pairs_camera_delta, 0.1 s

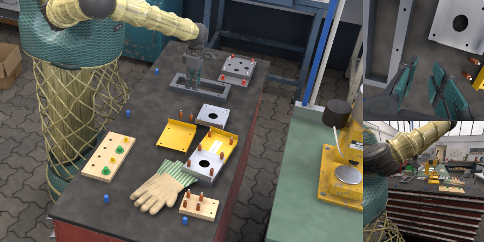R 47 -161 1973, -6 78 62, -31 58 -76, 30. Base. Camera 1214, 7 -78 -62

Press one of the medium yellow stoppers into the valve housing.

position x=-37 y=+25 z=-35 rotation rx=-0.2 ry=-0.2 rz=+0.3 | base forward=+0 left=+0 turn_left=+0.0
